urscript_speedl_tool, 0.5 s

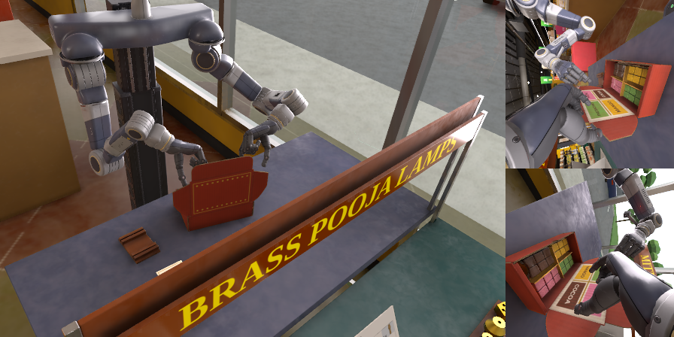R -120 793 997, 41 79 -46, 78 -4 63, 50, tips 15 -1 125, 15 85 126, 7 44 74, -10 41 66, -21 40 59. L 54 756 1044, -5 72 -70, 100 5 -2, 35, tips 15 -12 125, 15 -81 126, 6 -44 75, -10 -40 66, -22 -39 60. Base. Camera 963, 4 60 80, 100 -7 0

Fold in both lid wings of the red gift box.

speedl(in_tool([-0.053, -0.108, -0.045, -0.19, -0.20, -0.20]), a=5) # right
rq_move(157) # right
set_thumb([0.000, 0.010, -0.001]) # right
set_index([0.000, -0.004, -0.001]) # right
set_middle([0.000, 0.000, 0.000]) # right
set_ring([0.000, 0.000, 0.000]) # right
set_little([0.000, 0.000, 0.000]) # right
speedl(in_tool([0.000, -0.001, 0.000, 0.00, 0.00, 0.00]), a=5) # left
rq_move(163) # left
set_thumb([0.000, 0.000, 0.000]) # left
set_index([0.000, 0.000, 0.000]) # left
set_middle([0.000, 0.000, 0.000]) # left
set_ring([0.000, 0.000, 0.000]) # left
set_little([0.000, 0.000, 0.000]) # left
set_base([0.000, 0.000, 0.000])
